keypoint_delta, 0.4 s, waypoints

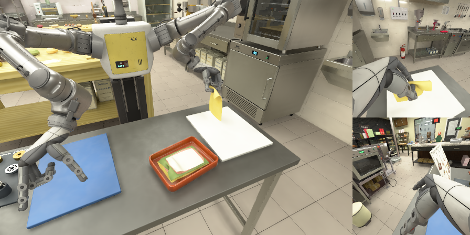R -287 375 250, 37 77 -52, -82 1 -57, 74, tips 9 -10 133, 17 112 134, 7 47 80, -11 44 71. L 170 365 737, 19 81 -55, -94 -1 -34, 0, tips 18 -41 123, 19 -59 124, 7 -48 71, -11 -46 63. Base. Camera 550, 0 57 82, 100 1 0

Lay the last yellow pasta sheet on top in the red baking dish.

R500501499496500498503500503t500500500i500499500m501500499r500500500 L469500422514500503513500506t501495498i501504498m500500500r500500500 B500500500
